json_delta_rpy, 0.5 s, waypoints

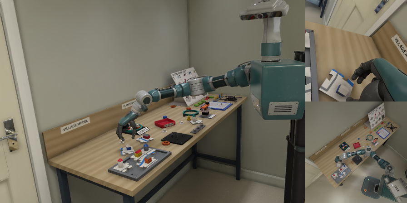R 708 -128 73, 0 0 -100, 93 36 0, 37, tips 15 21 124, 24 73 125, 6 73 125, -10 40 66, -21 39 59. Base. Camera 368 1094 582, 15 -96 -25, -99 -14 -7

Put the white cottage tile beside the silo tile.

{"arm": {"position": {"x": 0.3, "y": -2.0, "z": -12.0}, "rotation": {"roll": 0.0, "pitch": 0.0, "yaw": 0.3}, "grip": 0.38, "thumb": {"thumb_x": 0.1, "thumb_y": 0.0, "thumb_z": 0.0}, "index": {"index_x": 0.0, "index_y": 0.1, "index_z": 0.0}, "middle": {"middle_x": 0.0, "middle_y": 0.1, "middle_z": 0.0}, "ring": {"ring_x": -0.1, "ring_y": 0.1, "ring_z": -0.8}, "little": {"little_x": 0.3, "little_y": 0.0, "little_z": 0.1}}, "base": {"forward": 0.1, "left": -0.2, "turn_left": 0.0}}
